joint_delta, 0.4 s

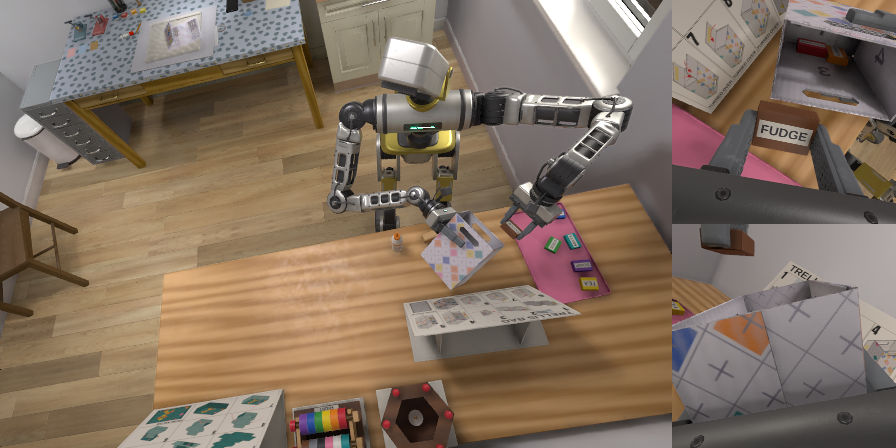R joints 44 15 -68 116 -20 -45 19, 461 123 157, 75 66 6, 46 -58 67, 80. L joints 126 63 -105 105 -66 78 -11, 449 235 217, 27 -33 -90, -80 -60 -2, 48. Torso joints 335. Base. Camera 894 -71 1178, -42 -17 -89, -7 98 -16

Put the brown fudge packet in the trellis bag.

R500500500500500500500498 L478453479569464372610498 B500500500
